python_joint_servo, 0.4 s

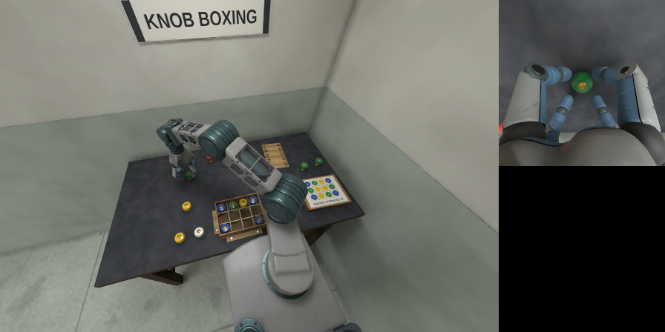R joints 13 -53 56 60 0 65 -2, 614 288 52, 0 0 -100, 75 66 0, 54, tips 0 -36 157, 36 0 158, 0 37 157, -37 0 158. Torso joints 573. Base. Camera 13 140 741, 61 -19 -77, -30 -95 0
arm.servo_j([0.235, -0.930, 0.971, 1.042, 0.003, 1.133, -0.033])
arm.gripper.move(0.054)
arm.move_thumb(0.000, -0.036, 0.157)
arm.move_index(0.036, 0.000, 0.158)
arm.move_middle(0.000, 0.037, 0.157)
arm.move_ring(-0.037, 0.000, 0.158)
torso.move(0.573)
base.move(0.000, 0.000, 0.000)

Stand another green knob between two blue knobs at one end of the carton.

arm.servo_j([0.238, -0.933, 0.995, 1.053, 0.001, 1.094, -0.032])
arm.gripper.move(0.021)
arm.move_thumb(0.000, -0.021, 0.157)
arm.move_index(0.021, 0.000, 0.157)
arm.move_middle(0.000, 0.023, 0.157)
arm.move_ring(-0.021, 0.000, 0.158)
